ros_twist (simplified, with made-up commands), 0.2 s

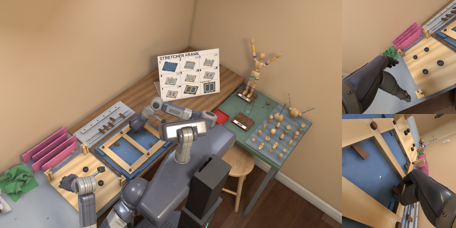R 498 -200 16, 39 3 -92, -4 100 1, 5, tips 16 32 124, 16 58 126, 7 45 63, -10 43 56, -22 42 51. L 348 321 203, 0 0 -100, -100 0 0, 96, tips 15 12 123, 21 -106 124, 4 -106 125, -13 -107 122, -28 -104 102. Base. Camera -335 658 1571, 37 -54 -76, -76 -64 9

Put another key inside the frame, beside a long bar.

right_twist: {linear: {x: -0.004, y: 0.000, z: 0.002}, angular: {x: 0.00, y: 0.00, z: 0.00}}
right_gripper: {position: 0.000}
right_thumb: {thumb_x: 0.004, thumb_y: -0.057, thumb_z: 0.016}
right_index: {index_x: -0.007, index_y: 0.059, index_z: 0.020}
right_middle: {middle_x: 0.000, middle_y: 0.000, middle_z: 0.000}
right_ring: {ring_x: 0.000, ring_y: 0.000, ring_z: 0.000}
right_little: {little_x: 0.000, little_y: 0.000, little_z: 0.000}
left_twist: {linear: {x: 0.000, y: 0.000, z: 0.000}, angular: {x: 0.00, y: 0.00, z: 0.00}}
left_gripper: {position: 0.096}
left_thumb: {thumb_x: 0.000, thumb_y: 0.000, thumb_z: 0.000}
left_index: {index_x: 0.000, index_y: 0.000, index_z: 0.000}
left_middle: {middle_x: 0.000, middle_y: 0.000, middle_z: 0.000}
left_ring: {ring_x: 0.000, ring_y: 0.000, ring_z: 0.000}
left_little: {little_x: 0.000, little_y: 0.000, little_z: 0.000}
cmd_vel: {linear: {x: 0.000, y: 0.000}, angular: {z: 0.00}}
